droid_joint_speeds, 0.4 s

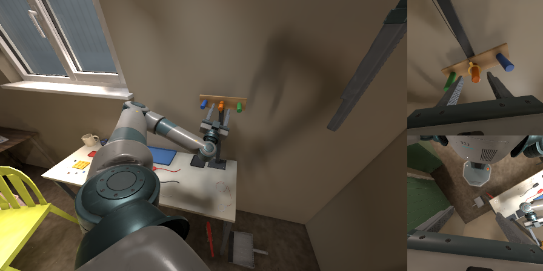R joints 138 15 -83 100 -40 98 -88, 362 17 1506, 0 0 -100, 0 100 0, 128. L joints 75 77 -104 134 -40 -100 90, 577 528 1298, 78 54 31, -61 75 26, 72. Torso joints 863. Camera 108 72 1603, 50 64 -59, 79 -62 0

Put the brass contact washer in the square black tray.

[0.00, 0.00, 0.00, 0.00, 0.00, 0.00, 0.00, 0.00, 0.01, -0.01, 0.04, -0.12, 0.05, 0.09, 0.02, 0.44, 0.000]
